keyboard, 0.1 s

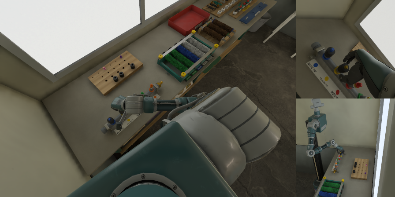R -154 641 209, 0 100 2, -89 -1 46, 45, tips 15 17 124, 24 76 125, 6 78 125, -10 41 63, -22 40 56. Base. Head -34 66. Camera 753, 0 91 41, 100 0 0

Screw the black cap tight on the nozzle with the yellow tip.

> q11 x1 ring 0 0 1 little 0 0 1
